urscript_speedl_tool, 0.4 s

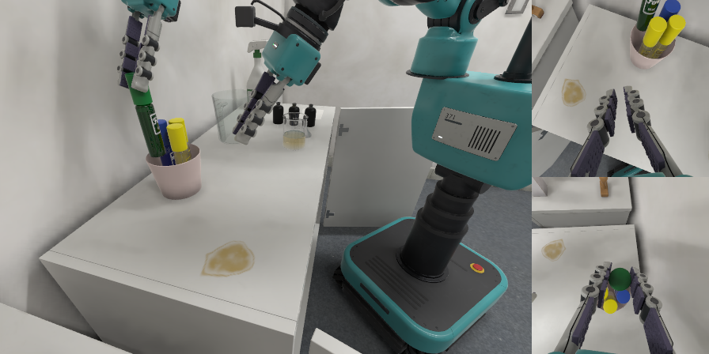R -224 72 437, -27 87 -41, -84 0 55, 29. L -40 153 398, -54 84 0, -25 -16 95, 13. Camera 1123, -1 53 85, 100 2 0

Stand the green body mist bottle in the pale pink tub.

speedl(in_tool([-0.058, -0.003, 0.066, 0.00, 0.00, -0.01]), a=5) # right
rq_move(255) # right
speedl(in_tool([0.000, 0.000, 0.000, 0.00, 0.00, 0.00]), a=5) # left
rq_move(226) # left
